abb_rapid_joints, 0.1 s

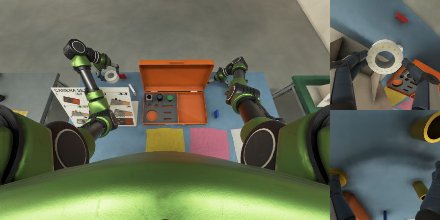R joints 24 42 31 35 -94 67, 613 -390 6, -10 0 -100, -4 -100 1, 126, tips 0 -103 126, 12 102 129, -12 102 129. L joints 22 23 98 43 -109 115, 575 339 203, 0 0 -100, 47 -88 0, 72, tips 0 45 145, 12 -44 146, -12 -44 146. Torso joints 724. Base. Head 0 69. Camera 91 0 854, 36 0 -93, 0 -100 0
T_ROB_R: MoveAbsJ [23.6,42.5,30.8,34.8,-93.7,66.7], vmax, fine, tool0;
T_ROB_R: g_MoveTo 126.1;
T_ROB_R: Set_thumb [0.0,-103.2,126.5];
T_ROB_R: Set_index [11.5,102.4,128.7];
T_ROB_R: Set_middle [-11.5,102.2,128.6];
T_ROB_L: MoveAbsJ [21.6,22.6,98.3,42.9,-109.1,115.4], vmax, fine, tool0;
T_ROB_L: g_MoveTo 71.9;
T_ROB_L: Set_thumb [0.0,45.1,145.1];
T_ROB_L: Set_index [11.5,-43.9,146.5];
T_ROB_L: Set_middle [-11.5,-43.9,146.5];
Set_torso [724.1];
Set_base [0.0,0.0,0.0];
Set_head [0.0,68.7];

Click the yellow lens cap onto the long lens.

T_ROB_R: MoveAbsJ [26.3,39.3,36.8,35.0,-93.7,67.8], vmax, fine, tool0;
T_ROB_R: Set_thumb [0.0,-104.4,125.1];
T_ROB_R: Set_index [11.5,102.4,128.6];
T_ROB_R: Set_middle [-11.5,102.5,128.4];
T_ROB_L: MoveAbsJ [21.6,22.6,98.4,42.9,-109.2,115.5], vmax, fine, tool0;
T_ROB_L: g_MoveTo 56.9;
T_ROB_L: Set_thumb [0.0,27.3,143.2];
T_ROB_L: Set_index [11.5,-29.2,145.4];
T_ROB_L: Set_middle [-11.5,-29.2,144.7];
Set_base [0.0,0.1,0.0];
Set_head [0.0,68.6];
